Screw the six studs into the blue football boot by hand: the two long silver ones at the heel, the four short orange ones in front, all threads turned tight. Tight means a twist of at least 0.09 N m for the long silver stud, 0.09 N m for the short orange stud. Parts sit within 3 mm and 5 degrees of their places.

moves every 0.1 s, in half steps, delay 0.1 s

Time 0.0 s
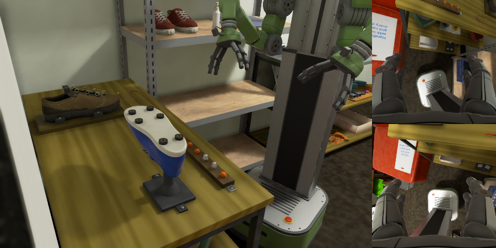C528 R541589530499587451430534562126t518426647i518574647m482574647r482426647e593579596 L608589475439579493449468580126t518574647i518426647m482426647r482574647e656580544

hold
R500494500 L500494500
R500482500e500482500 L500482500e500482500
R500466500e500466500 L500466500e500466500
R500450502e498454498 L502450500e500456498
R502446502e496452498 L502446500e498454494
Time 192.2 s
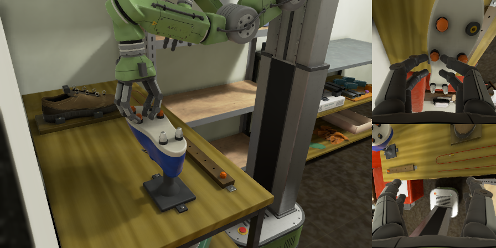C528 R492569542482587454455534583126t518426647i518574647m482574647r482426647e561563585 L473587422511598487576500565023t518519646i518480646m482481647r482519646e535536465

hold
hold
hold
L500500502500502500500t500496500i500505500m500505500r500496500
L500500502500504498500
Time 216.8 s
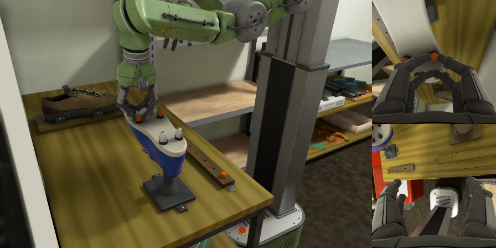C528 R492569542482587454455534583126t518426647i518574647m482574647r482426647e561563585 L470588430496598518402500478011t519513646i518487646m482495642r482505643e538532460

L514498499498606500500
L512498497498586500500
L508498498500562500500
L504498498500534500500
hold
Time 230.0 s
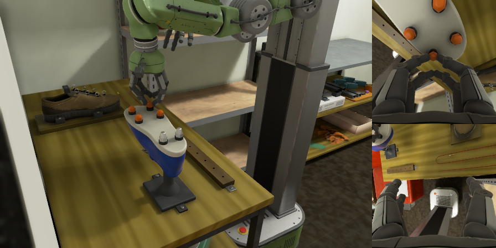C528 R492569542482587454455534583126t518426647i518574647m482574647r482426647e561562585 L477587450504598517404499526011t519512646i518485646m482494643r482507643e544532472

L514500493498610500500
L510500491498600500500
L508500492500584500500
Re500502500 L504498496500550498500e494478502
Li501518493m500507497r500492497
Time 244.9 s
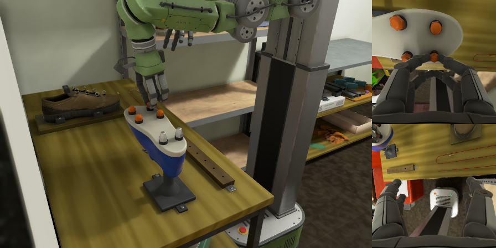C528 R492569542482587454455534583126t518426647i518574647m482574647r482426647e561563585 L479588447514599508453499588011t518514646i518486647m482495643r482506643e541527472

L502498500500518500500
hold
L502498502500500500500
hold
hold
L500498502t500490496i500518492m500509496r500491496
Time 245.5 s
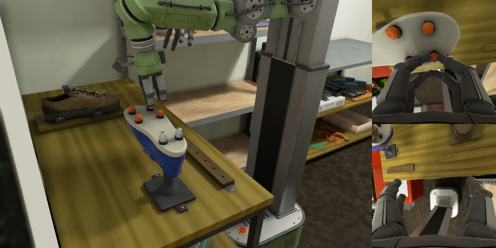C528 R492569542482587454455534583126t518426647i518574647m482574647r482426647e561563585 L480588447516599506467499594011t518514646i518486647m482495643r482506643e541526473

L500496502500496500500t500496499i500506498m500503499r500497499
L500494504500486500500t500501500i500499500m500499500r500501500
L500494504500470500500t500501500i500499500m500499500r500501500
Re498502500 L496492508500438500500t500502500i500499500m500498500r500502500e502496494
L495492510500406500500t500502500i500499500m500498500r500502500
L493494510500388500500t500503500i500497500m500497500r500503500
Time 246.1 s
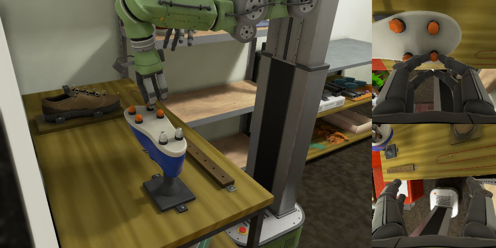C528 R491569542483587454455534583126t518426647i518574647m482574647r482426647e561563585 L479587448514598510446500584016t518516647i518484647m482493643r482508643e541526472

L492496508500384500500m500497500
L490498507502384502500
L488498503502384502500i500498499m500495501r500503501
L488500501502384500500i500499499m500494502r500506502
L488498497500384500500t500501500m500493503r500507503
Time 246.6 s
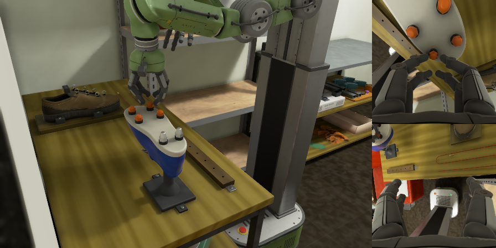C528 R492569542483587454455534583126t518426647i518574647m482574647r482426647e561563585 L476586449499598518400499498022t518519647i518481647m482489644r482511643e545534472

L490498495500384500500m500495502
L492498492502384500500m500496501r500503501
L493498490502384500500
L495500488502384500500r500502500
L497500488500384500500
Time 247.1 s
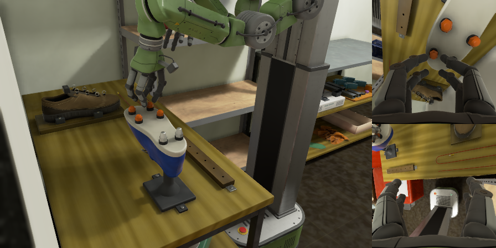C528 R492569542483587454455534583126t518426647i518574647m482574647r482426647e561563585 L472586447485598509451500413023t518520647i518480646m482481646r482518646e549543474

L501500488500384500500
L503498488500384502500
L507498488500384502500
L509498487502384500500
L511500489502384500500
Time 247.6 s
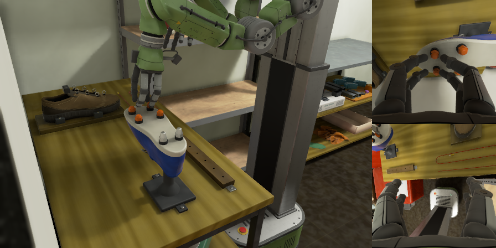C528 R492569542483587454455534583126t518426647i518574647m482574647r482426647e561563585 L472586443484598491550500413023t518520647i518480646m482481646r482520646e550547477

L514498493500384500500
L516500495500384500500
L516500497500384500500
L516500501500384500500
L516502505502386500500
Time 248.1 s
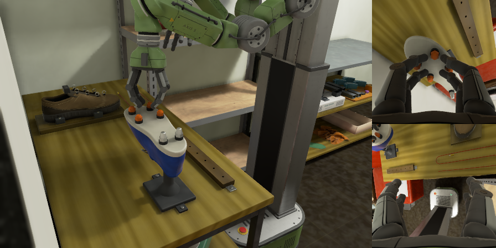C528 R492569542482587454455534583126t518426647i518574647m482574647r482426647e561563585 L476586441500598483600500499023t518520647i518480646m482481646r482520646e546545478

L514504507502388502500
L512504507500404500500
L510504505500424500500
L506502504500458500500
L504500502500484500500
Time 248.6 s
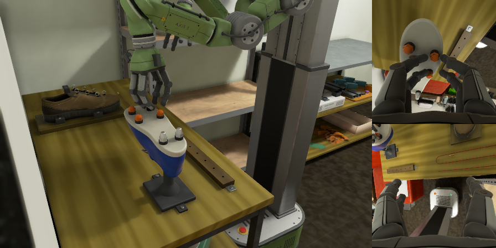C528 R491569542483587454455534583126t518426647i518574647m482574647r482426647e561563585 L479587443513599489563500578023t518520647i518480646m482481646r482520646e541543476

hold
hold
L502500502500504500500t500497499i500502500m500502500r500498500
L502500502500506500500t500494499i500505500m500504500r500496500
L502500500500508502500t500495500m500504500
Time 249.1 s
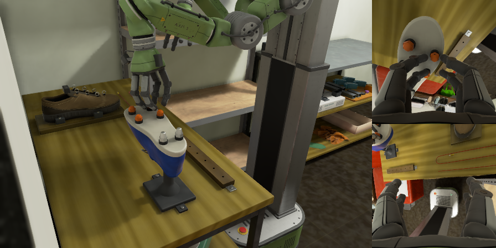C528 R492569542483587454455534583126t518426647i518574647m482574647r482426647e561563585 L479588443514598490558500582022t518519647i518481646m482481646r482519646e541543475

L500498498500514502500t500496500i500505500m500505500r500496500
L500498498500532500500t500501500i500505500m500505500r500496500
L498498496500552500500i500501500r500496500
L494500494500578500500t500495499i500505498m500504499r500496499
L492500494500598500500t500489496i500513494m500511495r500490495
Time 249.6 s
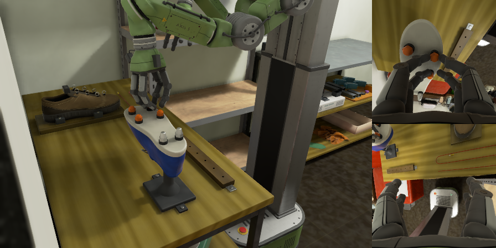C528 R492569542483587454455534583126t518426647i518574647m482574647r482426647e561563585 L478588442511599487575500566015t518517647i518485647m482488646r482513646e542544476

L490498499498610500500t500484493i500520490m500517491r500483491
L488498499498612500500t500484493i500521490m500515492
L486498501498610500500r500488494
L488496505500610500500r500488495
L488496507500612500500
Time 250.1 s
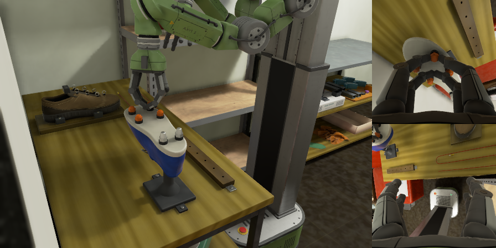C528 R492569542483587454455534583126t518426647i518574647m482574647r482426647e561563585 L475588441496599483598500478011t518514646i518487646m482495643r482506643e547547478

L490498509500612500500
L493498510498612502500
L495496512498610502500
L497496514500610500500
L499498514500612500500
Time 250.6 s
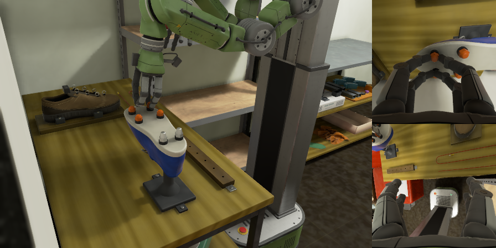C528 R492569542483587454455534583126t518426647i518574647m482574647r482426647e561563585 L472588444483598494534500406011t519514646i518487646m482495643r482506643e551548477

L501498514498612500500
L505498514498612500500
L507498512498612500500
L509498512500612500500
L511498509500612500500
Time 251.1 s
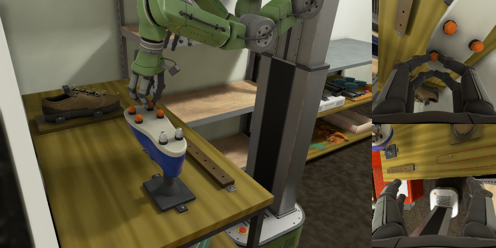C528 R492569542482587454455534583126t518426647i518574647m482574647r482426647e561563585 L473588448486598510440500420011t519514646i518486646m482495643r482506643e549544474

L512498507498614500500
L514498505498614500500
L514498503498612498500
L514498499498612498500
L514498497498612500500
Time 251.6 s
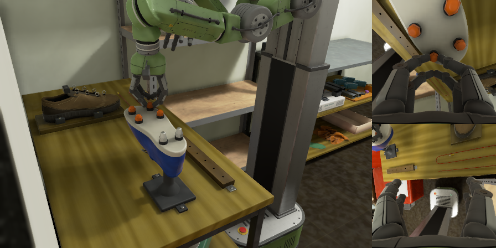C528 R492569542482587454455534583126t518426647i518574647m482574647r482426647e561563585 L476588449501598517400499508011t518513646i518486646m482495643r482506643e545536472

L512498495500612500500
L512498493498610500500
L508498492498600500500
L506498492498582500500
L504498496498550498500
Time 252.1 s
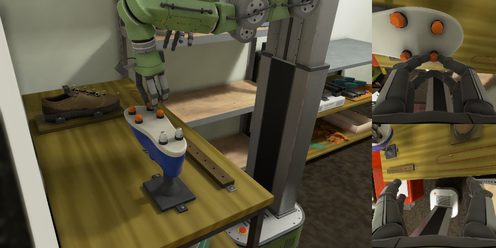C528 R492569542482587455455534583126t518426647i518574647m482574647r482426647e561563585 L479588447514599509450499586011t518513646i518486646m482495643r482506643e541528472

hold
L500498500500502500500
hold
hold
Lt500489496i500516494m500509496r500491496
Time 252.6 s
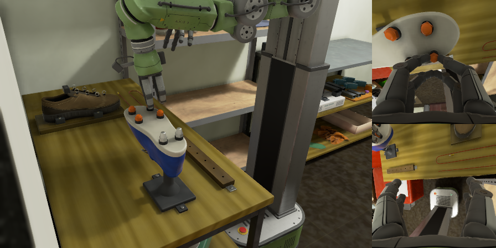C528 R492569542482587454455534583126t518426647i518574647m482574647r482426647e561563585 L480588447516599506470499595011t518513646i518486646m482495643r482506643e541526473

L500496502498496500500t500496499i500506499m500503499r500497499
L500496502500486500500t500501500i500499500m500499500r500501500
L500494504500470500500r500501500
Re498502500 L498492508500436500500t500502499i500499499m500499499r500502499e502496494
L497494510500404500500t500502500i500498500m500498500r500502500
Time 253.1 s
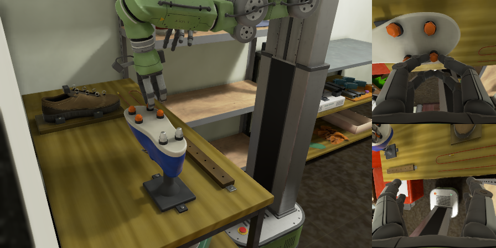C528 R491569542483587454455534583126t518426647i518574647m482574647r482426647e561563585 L479587447515599508456499590015t518515647i518483647m482493643r482508643e541527473

L493494510500388500500t500503500i500497500m500497500r500503500
L493496510502384500500m500494501r500505501
L490496507502384500500t500502500i500499500
L488498503502384500500m500494502r500506502
L488498501500384500500m500494502r500505502
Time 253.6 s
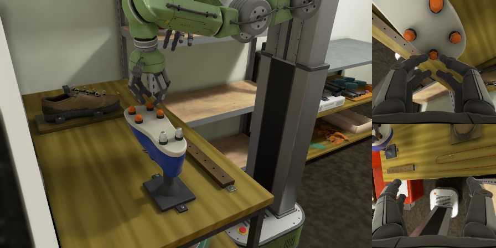C528 R492569542482587454455534583126t518426647i518574647m482574647r482426647e561563585 L476586449502598517401500512021t518518646i518481647m482487644r482513644e544532472

L488500499500384500500t500501500m500495502r500505502
L490500495500386500500m500496501
L492498492502386502500r500502501
L493498490502384502500
L493498490502384500500r500501500
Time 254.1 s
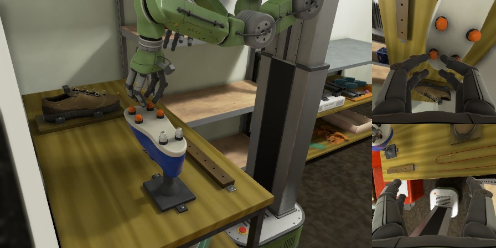C528 R492569542483587454455534583126t518426647i518574647m482574647r482426647e561563585 L472586448486598511439500421022t518519646i518481647m482481646r482518646e549542473

L497498488500384500500r500501500
L499498486500384500500
L503500486500384500500
L505500488502386500500
L509498489502386502500
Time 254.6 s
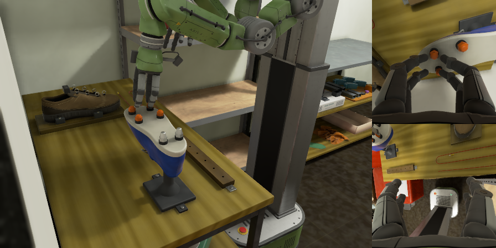C528 R492569542483587454455534583126t518426647i518574647m482574647r482426647e561563585 L472586444484598494537500407022t518519646i518481647m482481646r482519646e550546476

L511496489500384502500
L514498493500384500500
L516498495502384500500
L516500497502386500500
L516502499500386500500
